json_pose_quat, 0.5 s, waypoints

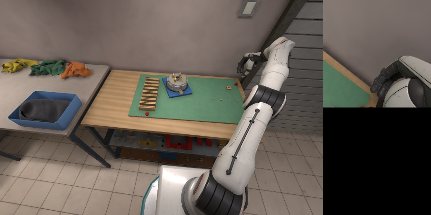R 842 -345 890, 2 0 -100, 100 5 2, 32, tips 21 40 177, 34 93 178, 9 94 177, -14 57 94, -30 55 85. Base. Head 5 52. Camera 18 161 1466, 62 6 -78, 9 -100 0
{"arm": {"position": [0.842, -0.345, 0.890], "rotation": [0.006, 0.690, 0.724, 0.008], "gripper": 0.032, "thumb": [0.021, 0.040, 0.177], "index": [0.034, 0.093, 0.178], "middle": [0.009, 0.094, 0.177], "ring": [-0.014, 0.057, 0.094], "little": [-0.030, 0.055, 0.085]}, "base": [0.000, 0.000, 0.000], "head": [0.093, 0.900]}

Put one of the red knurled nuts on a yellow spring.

{"arm": {"position": [0.850, -0.357, 0.824], "rotation": [0.012, 0.699, 0.715, 0.007], "thumb": [0.021, 0.040, 0.176], "little": [-0.031, 0.056, 0.084]}}
